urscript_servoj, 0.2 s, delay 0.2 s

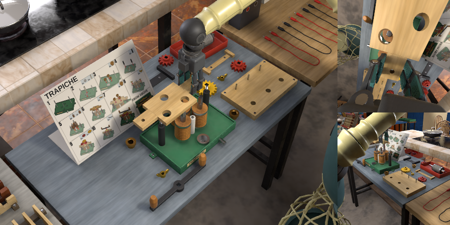R joints 122 11 68 94 -59 -74 -9, 689 152 230, 0 0 -100, 99 -14 0, 48. Torso joints 582. Base. Camera 43 1128 1407, 40 -52 -75, -80 -60 0
servoj([2.1237, 0.1881, 1.1832, 1.6366, -1.0286, -1.2995, -0.1646])
rq_move(146)
set_torso([0.582])
set_base([0.000, 0.000, 0.0000])

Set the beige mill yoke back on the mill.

servoj([2.1549, 0.3300, 1.1604, 1.7651, -1.0503, -1.2849, -0.1831])
rq_move(169)
set_base([0.000, 0.000, -0.0001])
